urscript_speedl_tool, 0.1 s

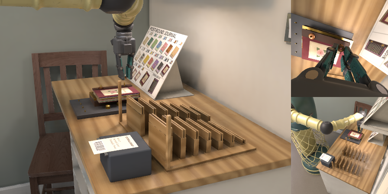R -85 343 1333, 0 100 0, 93 0 36, 20. Base. Camera 463, 0 31 95, 100 0 0

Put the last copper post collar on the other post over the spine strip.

speedl(in_tool([0.000, 0.001, 0.076, 0.00, 0.00, 0.00]), a=5)
rq_move(228)
set_base([0.000, 0.000, 0.00])
